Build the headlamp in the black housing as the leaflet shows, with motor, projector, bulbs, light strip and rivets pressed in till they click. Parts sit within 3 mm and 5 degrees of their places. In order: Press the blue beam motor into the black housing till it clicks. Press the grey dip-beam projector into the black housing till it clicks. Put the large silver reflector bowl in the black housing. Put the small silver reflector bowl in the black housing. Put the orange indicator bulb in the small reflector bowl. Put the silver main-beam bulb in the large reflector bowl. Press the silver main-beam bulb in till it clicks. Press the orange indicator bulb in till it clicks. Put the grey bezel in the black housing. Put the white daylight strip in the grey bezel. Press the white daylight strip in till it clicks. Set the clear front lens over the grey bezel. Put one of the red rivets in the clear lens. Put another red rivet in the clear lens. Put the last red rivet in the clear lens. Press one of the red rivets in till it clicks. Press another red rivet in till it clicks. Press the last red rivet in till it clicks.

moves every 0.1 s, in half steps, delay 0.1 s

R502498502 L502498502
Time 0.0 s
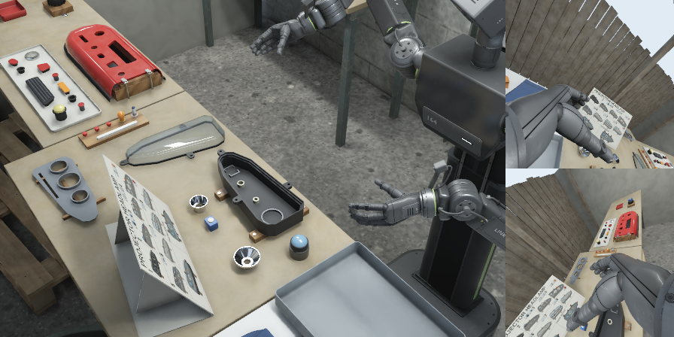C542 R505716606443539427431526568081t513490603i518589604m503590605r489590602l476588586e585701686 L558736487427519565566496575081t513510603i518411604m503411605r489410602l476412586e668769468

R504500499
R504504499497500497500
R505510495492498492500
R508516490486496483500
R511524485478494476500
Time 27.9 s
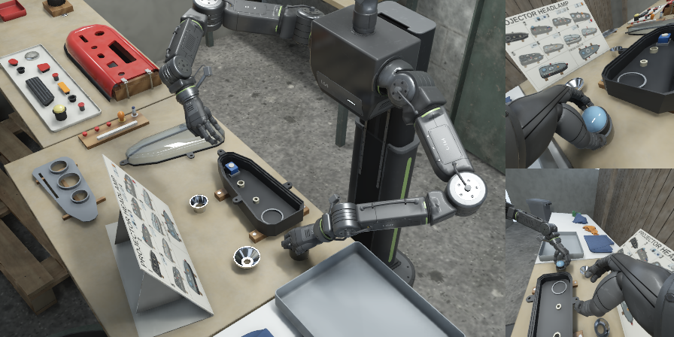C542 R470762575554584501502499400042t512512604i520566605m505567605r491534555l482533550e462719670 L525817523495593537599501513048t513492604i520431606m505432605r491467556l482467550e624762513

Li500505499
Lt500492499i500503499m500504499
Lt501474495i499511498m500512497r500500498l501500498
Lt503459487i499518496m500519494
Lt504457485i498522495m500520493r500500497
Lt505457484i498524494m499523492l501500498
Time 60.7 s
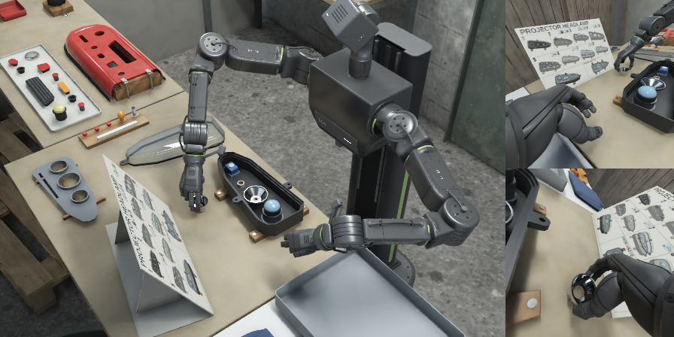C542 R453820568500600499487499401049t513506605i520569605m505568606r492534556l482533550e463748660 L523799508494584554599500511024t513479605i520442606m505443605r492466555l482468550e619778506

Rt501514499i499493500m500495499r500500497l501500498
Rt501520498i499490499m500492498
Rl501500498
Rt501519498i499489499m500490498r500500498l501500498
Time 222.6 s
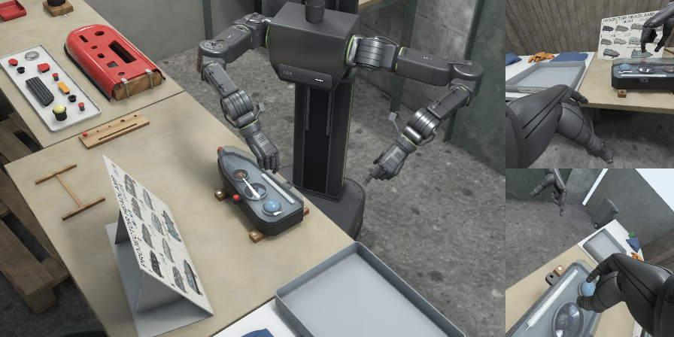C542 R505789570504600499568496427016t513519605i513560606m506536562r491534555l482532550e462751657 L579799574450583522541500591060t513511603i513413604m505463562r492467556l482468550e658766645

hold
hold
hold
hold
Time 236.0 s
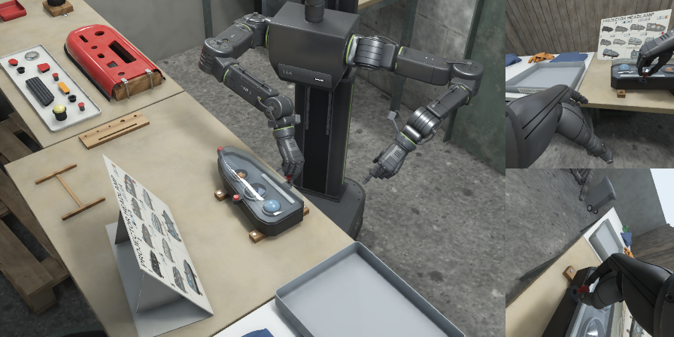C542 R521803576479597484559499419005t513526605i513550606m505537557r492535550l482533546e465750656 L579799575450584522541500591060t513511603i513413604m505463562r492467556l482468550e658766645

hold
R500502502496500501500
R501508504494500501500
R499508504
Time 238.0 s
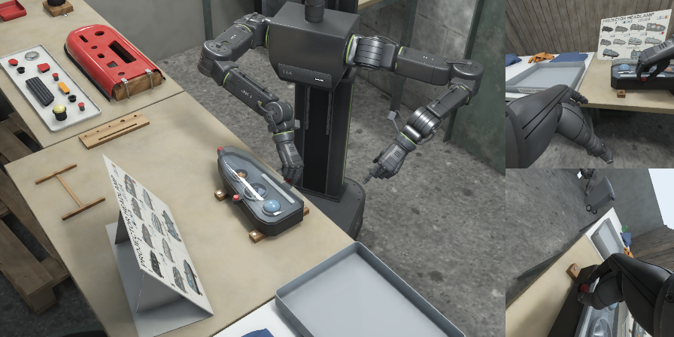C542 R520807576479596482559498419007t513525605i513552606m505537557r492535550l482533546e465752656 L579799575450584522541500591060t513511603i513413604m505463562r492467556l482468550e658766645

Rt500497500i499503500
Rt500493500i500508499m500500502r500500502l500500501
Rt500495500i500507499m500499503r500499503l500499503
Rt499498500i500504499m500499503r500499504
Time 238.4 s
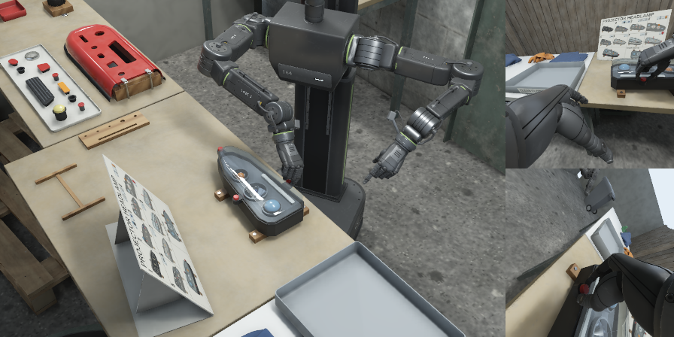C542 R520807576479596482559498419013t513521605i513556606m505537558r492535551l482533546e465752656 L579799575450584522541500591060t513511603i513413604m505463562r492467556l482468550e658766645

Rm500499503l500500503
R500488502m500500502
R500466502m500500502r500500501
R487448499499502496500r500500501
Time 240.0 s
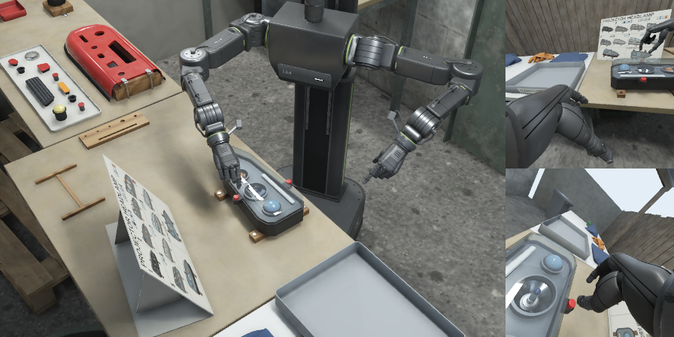C542 R482796561517595474533470411015t513520605i513559605m505536562r492534555l482533550e447763665 L579799575450584522541500591060t513511603i513413604m505463562r492467556l482468550e658766645

R494510501500502498500
hold
hold
R501498504
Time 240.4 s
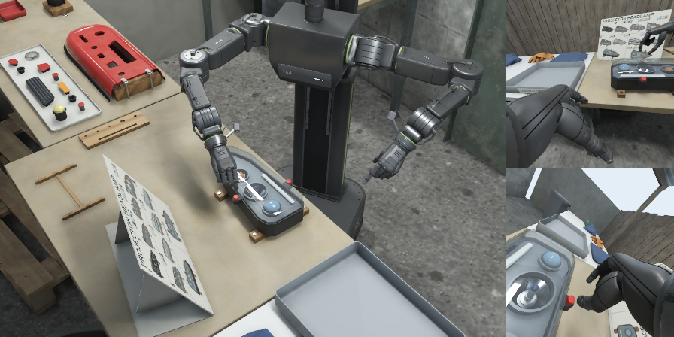C542 R480797560517595474531469410015t513520605i513559605m505536562r492534555l482533550e447765665 L579799575450584522541500591060t513511603i513413604m505463562r492467556l482468550e658766645

hold
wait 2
Rt504501500i500503500m500500501
Rt524512498i500517500m500501512r500499506l501499502
Rt540529487i502541492m498525539r499507528l500498512
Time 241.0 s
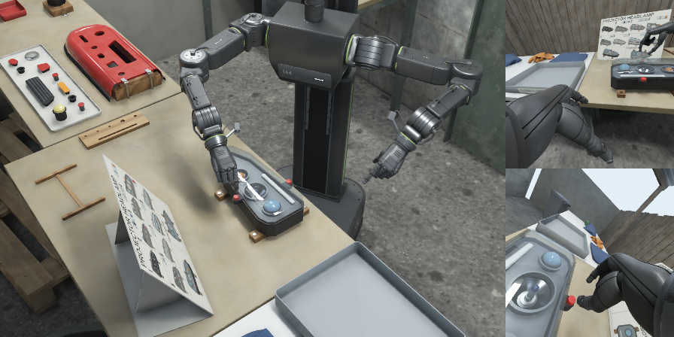C542 R481797560517595474531469410015t513520605i513560605m505536562r492534555l482533550e447765665 L579799575450584522541500591060t513511603i513413604m505463562r492467556l482468550e658766645

Rt540545474i507551482m497569538r496541545l494517534
Rt519552463i507541480m499586514r494579528l484554531
Rt498543467i507522485m501568490r495582500l482570509
Rt488527479i504508493r496554481l488552493
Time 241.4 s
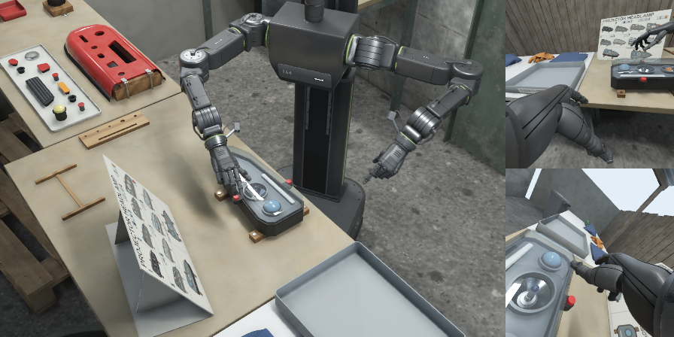C542 R481797560517595474531469410028t559560583i518609592m502593606r489567601l478547583e447765665 L579799575450584522541500591060t513511603i513413604m505463562r492467556l482468550e658766645

Rt495509492i502500501m501508494l496518492
Rt497497503i496484513m499483510r500498501l501503498
Rt495483510i493456522m499443513r502459518l502487507
Rt485471511i493433518m501419486r505423502l509453505
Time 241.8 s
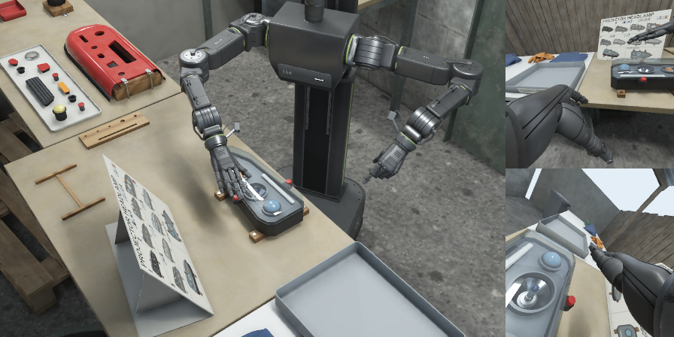C542 R481797560517595474531469410020t551585564i521614589m504621593r485620584l466596578e447765665 L579799575450584522541500591060t513511603i513413604m505463562r492467556l482468550e658766645

Rt475462503i497443508m502433463r506422471l514437483
Rt475466495i500465499m503466460r504452459l512450467
Rt482477494r502485470l508480469
Rt492490497i500495499m500499493l504497486
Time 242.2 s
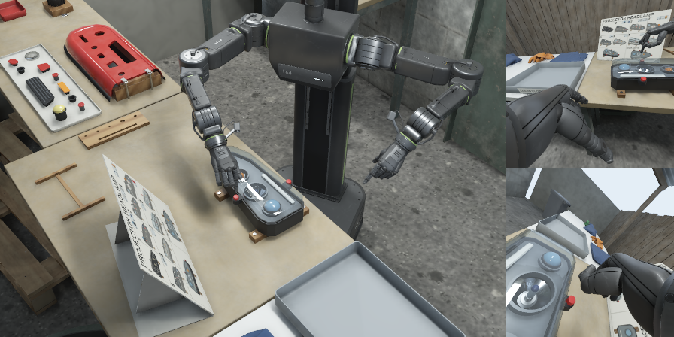C542 R481797560517595474531469410000t528549572i514548607m505538570r491535570l478535567e447765665 L579799575450584522541500591060t513511603i513413604m505463562r492467556l482468550e658766645

Rt496496498i500496499m500500497r500499494l501500495
R498506502t498498499i500496499r500500495l500500497
R500522502
R500534502498498500500
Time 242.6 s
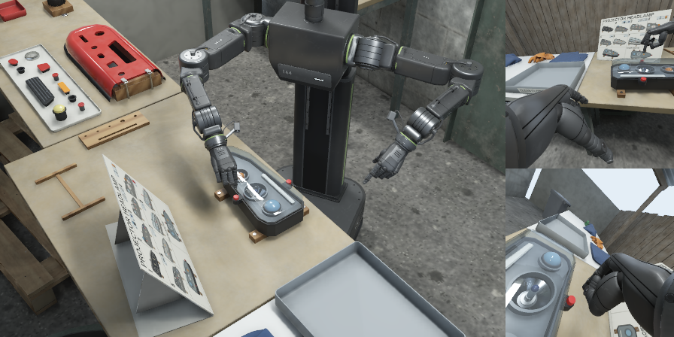C542 R481798560517595474531469410000t519538568i514542605m505537562r492533557l481532552e447765665 L579799575450584522541500591060t513511603i513413604m505463562r492467556l482468550e658766645

R500536502
R498532502
R498524502
R499522504
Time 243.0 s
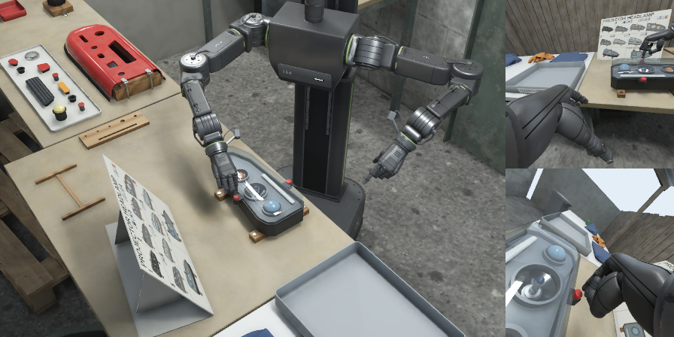C542 R481804560517595473532469411000t518537568i514541605m505537562r492533555l481533551e447768665 L579799575450584522541500591060t513511603i513413604m505463562r492467556l482468550e658766645

R501520504
R501520504
R500526502
R500528500502500500500i500498499
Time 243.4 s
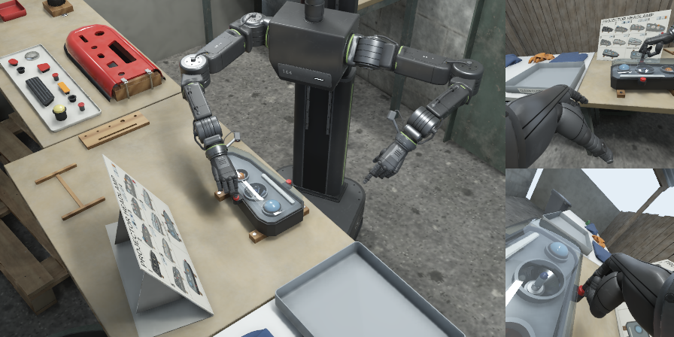C542 R481806560518594472532468411000t518537568i514542605m505537562r492533555l481533551e447770665 L579799575450584522541501591060t513511603i513413604m505463562r492467556l482468550e658766645

hold
R500526500i501497499
hold
R500518500i501496499
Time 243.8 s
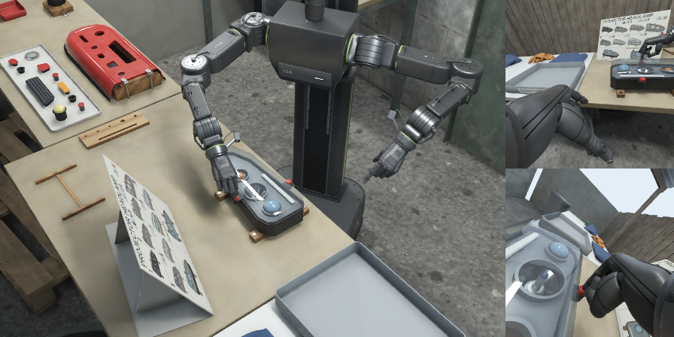C542 R481806560518594471532467411000t518537568i514542605m505537562r492533555l481533551e447771665 L579799575450584522541501591060t513511603i513413604m505463562r492467556l482468550e658766644

R500504502i500498499
R500488502i500496499
R500474502e500476500
R499468504
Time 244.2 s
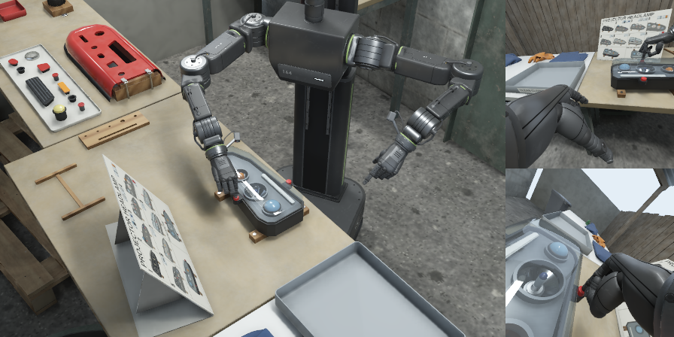C542 R481806560518595473532468411000t518537568i515539604m505537562r492533555l481533551e447770665 L579799574450584522541500591060t513511603i513413604m505463562r492467556l482468550e658766644

Ri500501500
hold
Ri500502501
hold
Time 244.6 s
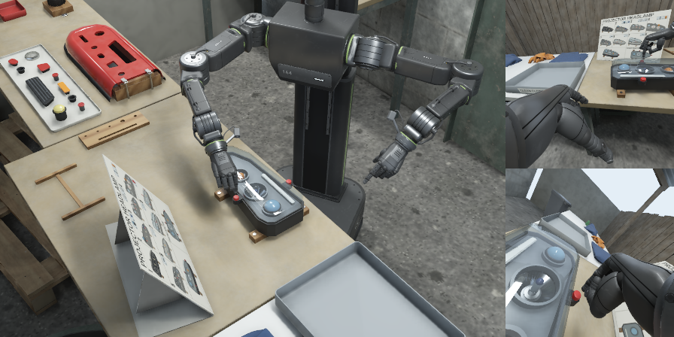C542 R481802560518595473532469411000t518537568i515539604m505537562r492533555l481533551e447767665 L579799575450584522541501591060t513511603i513413604m505463562r492467556l482468550e658766645

hold
R508478506
R517462512
R546456522500500498500
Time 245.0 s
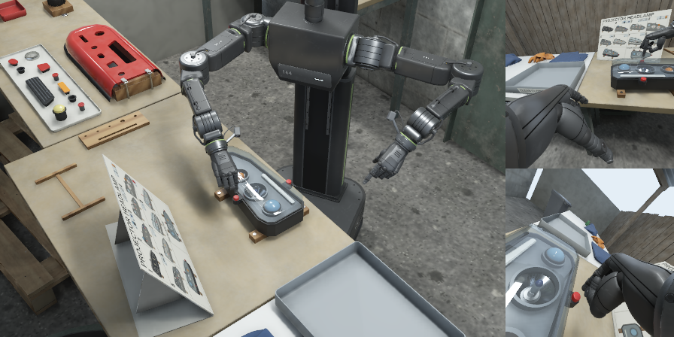C542 R481800560518595473532469411000t518537568i515540605m505537562r492533555l481533551e447767665 L579799575450584522541500591060t513511603i513413604m505463562r492467556l482468550e658766645

R573466533
R596478542502500498500
R607488545
R609498547
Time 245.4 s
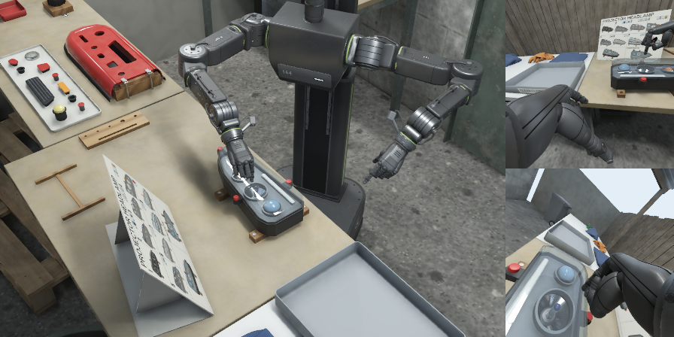C542 R495795566518595473532469411000t518537568i515540605m505537562r492533555l481533551e446760666 L579799575450584522541500591060t513511603i513413604m505463562r492467556l482468550e658766645

R609506547500500500500e522474487
R600518545e523488484
R587528538498500500500e526502480
R557540526
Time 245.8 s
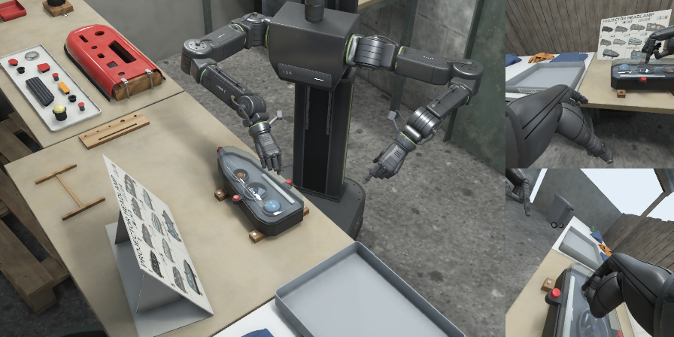C542 R514797574518595473532469411000t518537568i515540605m505537562r492533555l481533551e449755664 L579799575450584522541500591060t513511603i513413604m505463562r492467556l482468550e658766645

R528542514500500500500
R508538506
R501532504
R498524502
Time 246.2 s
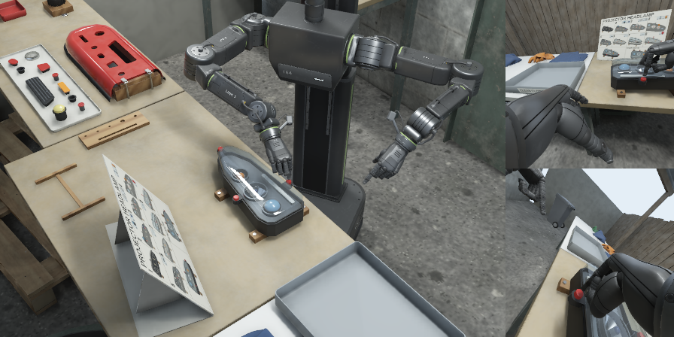C542 R519804576518595473532469411000t518537568i515540605m505537562r492533555l481533551e452759662 L579799575450584522541500591060t513511603i513413604m505463562r492467556l482468550e658766645

R498520502
R498520502
R498524502
R498524500
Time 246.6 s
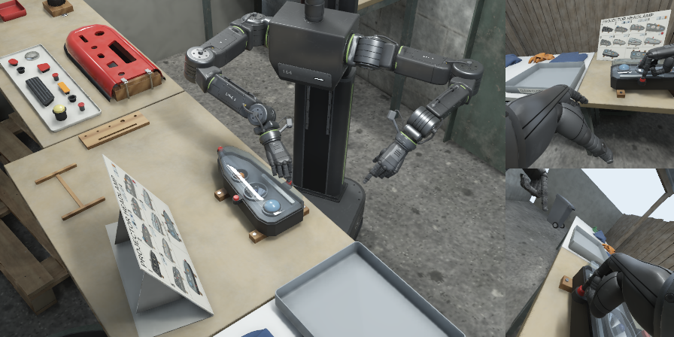C542 R519806576518594472532468411000t518537568i515541605m505537562r492533555l481533551e451762662 L579799575450584522541501591060t513511603i513413604m505463562r492467556l482468550e658766645

hold
Ri500498499
R498520498
R498508498i500497499
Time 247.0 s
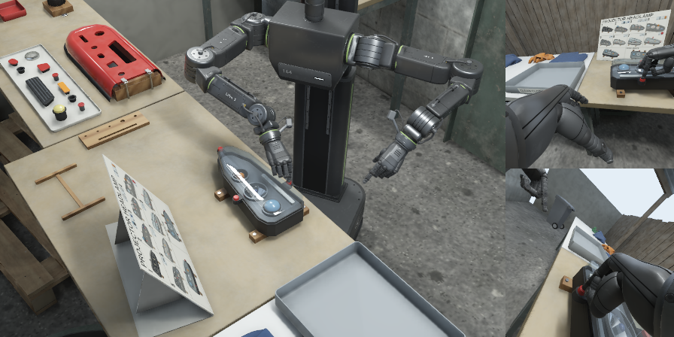C542 R519806576518594472532467411000t518537568i514542605m505537562r492533555l481533551e451762662 L579799575450584522541501591060t513511603i513413604m505463562r492467556l482468550e658766644

R498494498i500497499
R498480498i501495498
R497468503i500498499e502470502
R499470506i500501500e504476499
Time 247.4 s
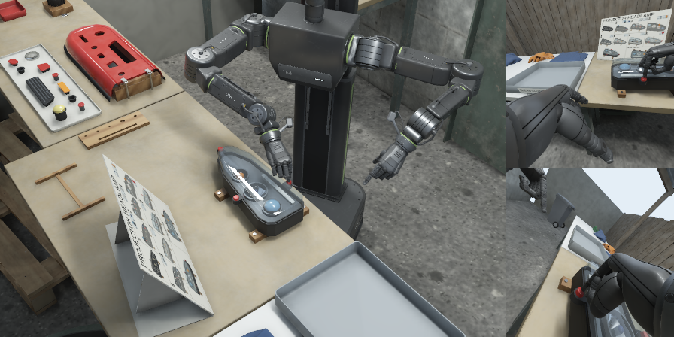C542 R519805575518595473532469411000t518537568i515538604m505537562r492533555l481533551e452761662 L579799574450584522541500591060t513511603i513413604m505463562r492467556l482468550e658766644

R499482506i500501501
hold
hold
Ri500501500
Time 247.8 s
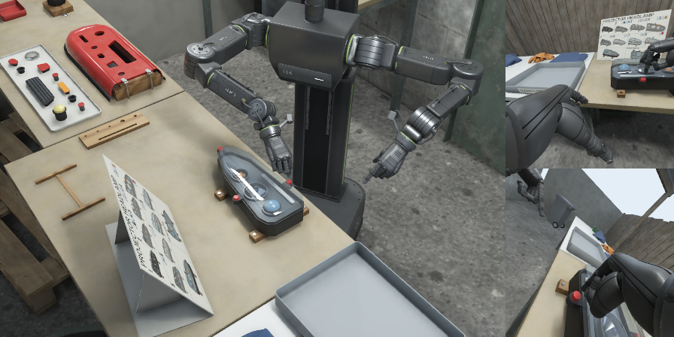C542 R519802576518595473532469411000t518537568i515539604m505537562r492533555l481533551e452758662 L579799575450584522541500591060t513511603i513413604m505463562r492467556l482468550e658766645

R497496505
R491480512500504500500
R476462522500506498500i500499500
R452452540501510494500
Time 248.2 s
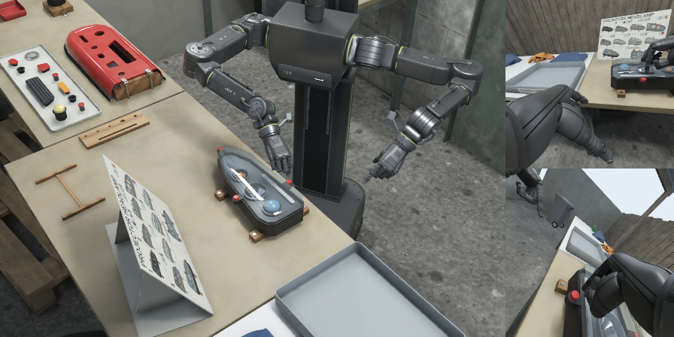C542 R518800576517595473531469410000t518537568i515540604m505537562r492533555l481533551e451757663 L579799575450584522541500591060t513511603i513413604m505463562r492467556l482468550e658766645

R427452556502514489500i500499500
R409460570503518487500i500501500e427484574
R402466576505520487500e423488587
R401474578504524489500e429492592
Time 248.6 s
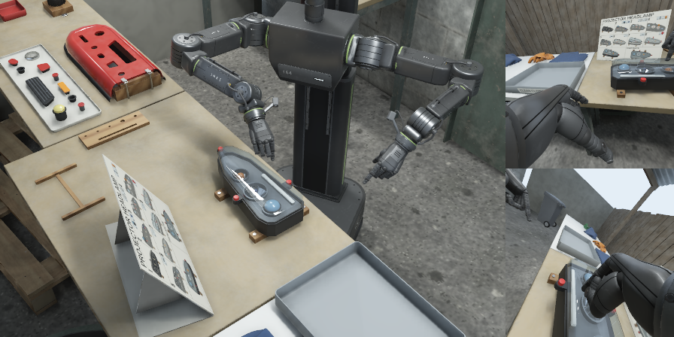C542 R505792586521594472520468408000t518537567i515539604m505537562r492533555l481533551e440754672 L579799575450584522541500591060t513511603i513413604m505463562r492467556l482468550e658766645

R403480579502526491500e435498595
R403486579502528498500i500501500
R401492580503528503500
R403504579502530510500i500501500
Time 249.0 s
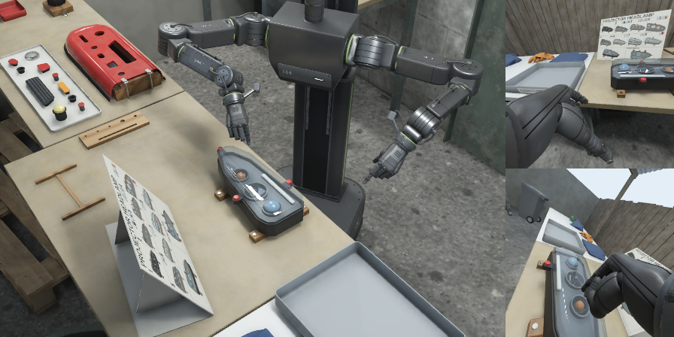C542 R488789599520593469504468405000t518537567i515538604m505537562r492533555l481533551e428754689 L579799575450584522541500591060t513511603i513413604m505463562r492467556l482468550e658766645

R407520577503532514500i499500500
R419544568503530514500e475520569
R434564554503526514500i500501501e481528552
R459570536502518510500i500502501e488528529
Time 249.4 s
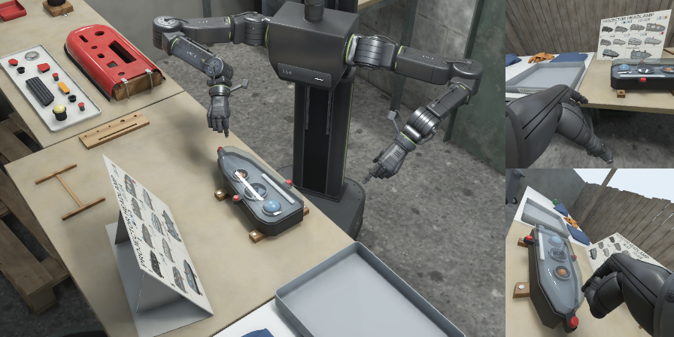C542 R472793612507594468488469406000t518537567i515538604m505537562r492533555l481533551e421756705 L579799575450584522541500591060t513511603i513413604m505463562r492467556l482468550e658766645

R478564519501512506500e497524507
R494550508e499520496
R498536502
R500526502
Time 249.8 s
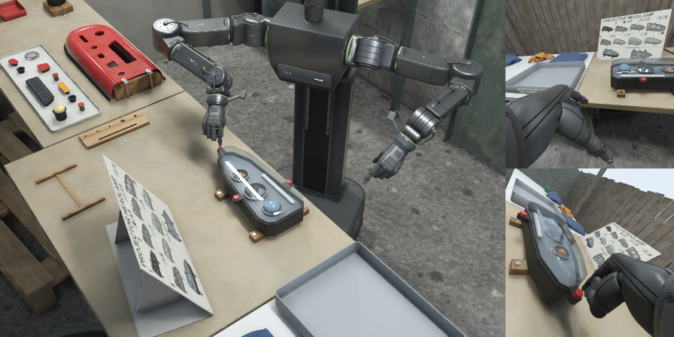C542 R467804615502595468483469407000t518537567i515540605m505537562r492533555l481533551e420761708 L579799575450584522541500591060t513511603i513413604m505463562r492467556l482468550e658767645

R498522502
R499522504
R498528502
R498528500i500499500
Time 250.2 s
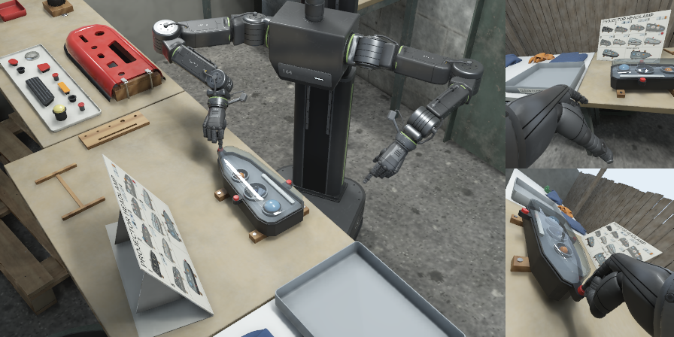C542 R468806615502594467483467407000t518537567i515542605m505537562r492533555l481533551e420763708 L579799575450584522541501591060t513511603i513413604m505463562r492467556l482468550e658766645

hold
Ri500498499
R498524498
R496510499i500496499
R496496499i500497499
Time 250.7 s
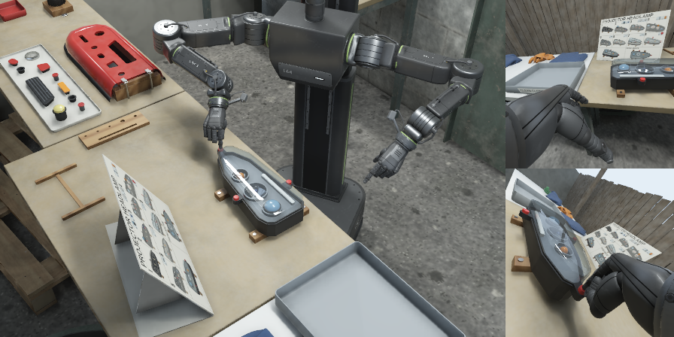C542 R468806616502594466483467407000t518537567i514543605m505537562r492533555l481533551e420763708 L580799575450584522541501591060t513511603i513413604m505463562r492467556l482468550e658766644

R496482499
R496472501i500496499
R499472504i500499500
hold
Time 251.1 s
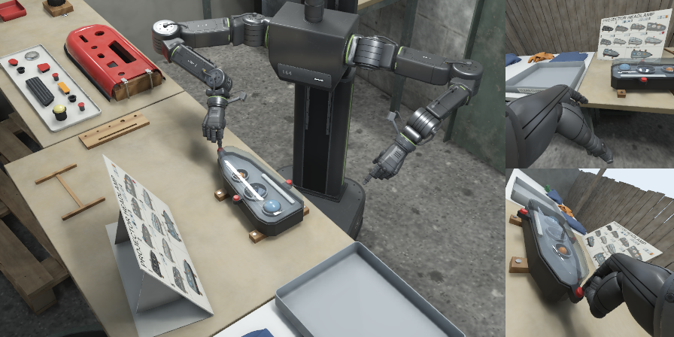C542 R467804615502595468483469407000t518537567i514540604m505537562r492533555l481533551e420762708 L579799574450584522541500591060t513511603i513413604m505463562r492467556l482468550e658766644

Ri500501500
R500498500
hold
R500494502i500500501
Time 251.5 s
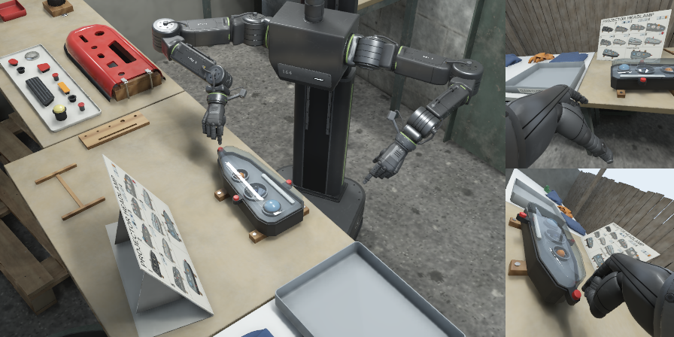C542 R467802615502595468483469407000t518537567i515539604m505537562r492533555l481533551e420761708 L579799575450584522541500591060t513511603i513413604m505463562r492467556l482468550e658766645

R499476504
R499452506
R495422515e500464518
R492402527i500501500e501454531
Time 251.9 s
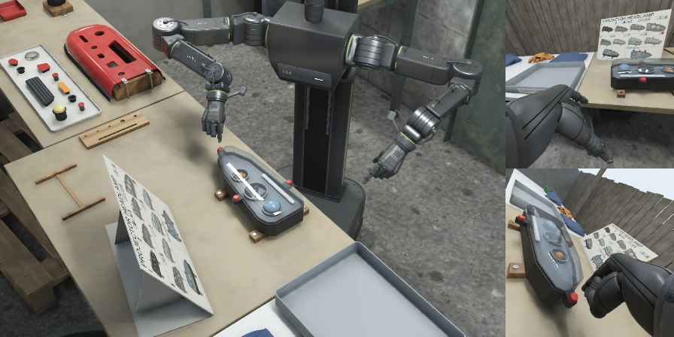C542 R467799615502595468483469407000t518537567i515539604m505537562r492533555l481533551e420759709 L579799575450584522541500591060t513511603i513413604m505463562r492467556l482468550e658766645

R486398546
R482408566
R474428584
R471452591i500501500
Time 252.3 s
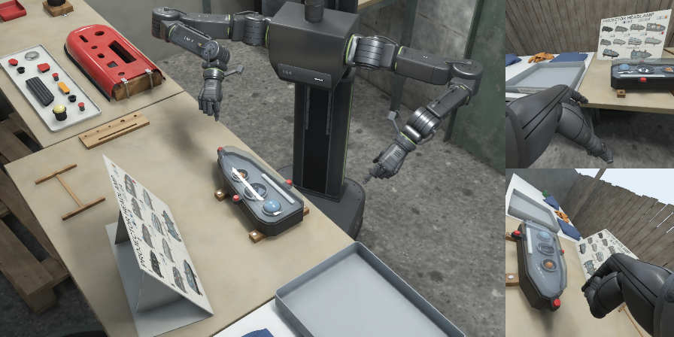C542 R465781622502595468483468407000t518537567i515538604m505537562r492533555l481533551e420753717 L579799575450584522541500591060t513511603i513413604m505463562r492467556l482468550e658766645

R475482578
R484506557i500501500
R491514531i499503501
hold
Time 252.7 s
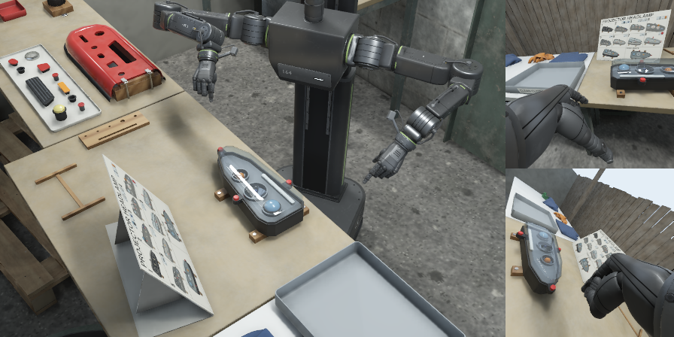C542 R461776636502595467483468407000t518537567i515537604m505537562r492533555l481533551e419755732 L579799575450584522541500591060t513511603i513413604m505463562r492467556l482468550e658766645

R499502504
hold
hold
Rt500500502i499504501m500500501
Rt499499513i499516504m500500510r500499504
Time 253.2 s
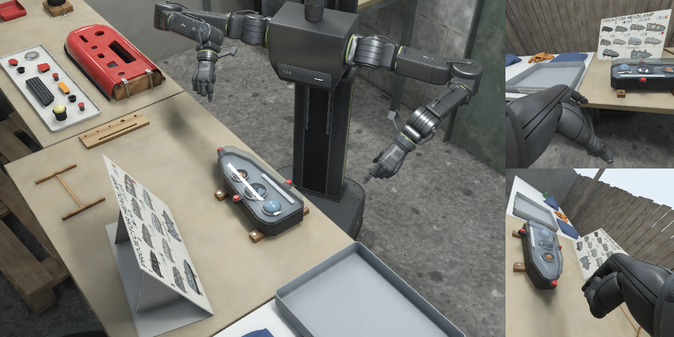C542 R460777637502595468483469407000t518537567i515539604m505537562r492533555l481533551e419757734 L579799575450584522541500591060t513511603i513413604m505463562r492467556l482468550e658766645

Rt497485531i499532504m499508527r499502522l501498512
Rt496462535i502543501m498532540r498524543l499508532
Rt496456524i503537497m498550533r498548543l495536540
Rt498465508i504522496m499539518r499550526l494553525
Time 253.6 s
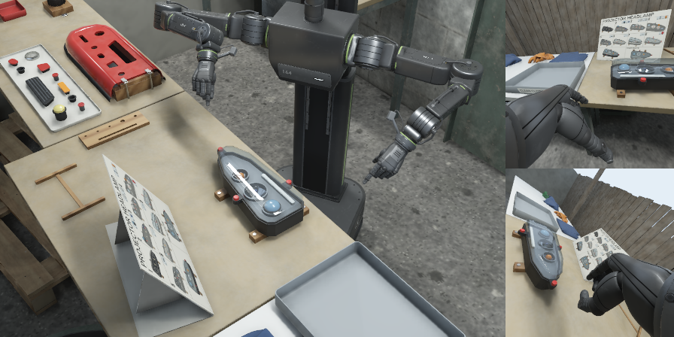C542 R460777637502595468483469407034t514517602i514574608m504552597r491541588l481532572e419756734 L579799575450584522541500591060t513511603i513413604m505463562r492467556l482468550e658766645

Rt499482498m500524502r500532507l496548505
Rm500511499r500516498l499525494
Rr500509498l501510495
hold
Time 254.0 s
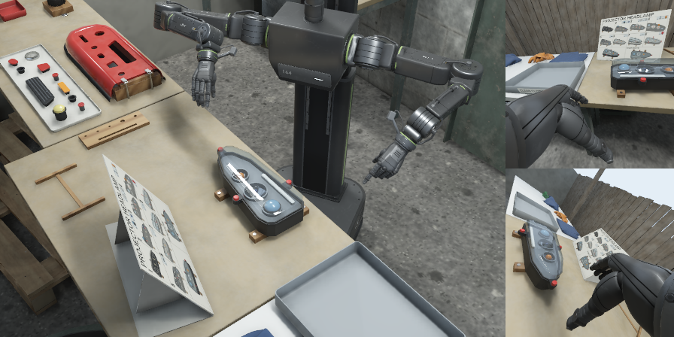C542 R460777637502595468483469407081t513490603i518589604m503587605r490585603l476585587e419756734 L579799575450584522541500591060t513511603i513413604m505463562r492467556l482468550e658766645

hold
Rl500501500
hold
hold
hold
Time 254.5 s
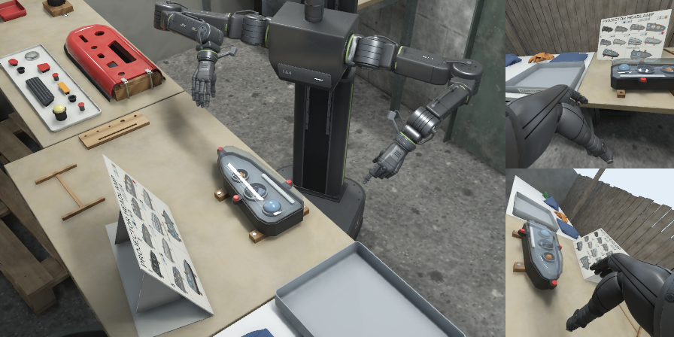C542 R460777637502595468483469407081t513490603i518589604m503589605r490590602l477588585e419756734 L579799575450584522541500591060t513511603i513413604m505463562r492467556l482468550e658766645

hold
hold
hold
hold
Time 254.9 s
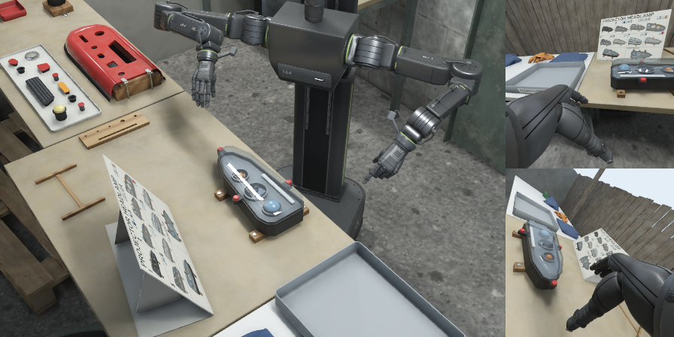C542 R460777637502595468483469407081t513490603i518589604m503589605r490590602l477588586e419756734 L579799575450584522541500591060t513511603i513413604m505463562r492467556l482468550e658766645

hold
hold
hold
hold
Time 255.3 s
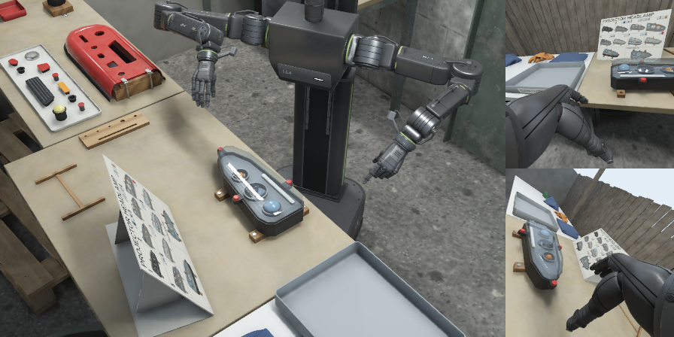C542 R460777637502595468483469407081t513490603i518589604m503589605r490590602l477588586e419756734 L579799575450584522541500591060t513511603i513413604m505463562r492467556l482468550e658766645

done
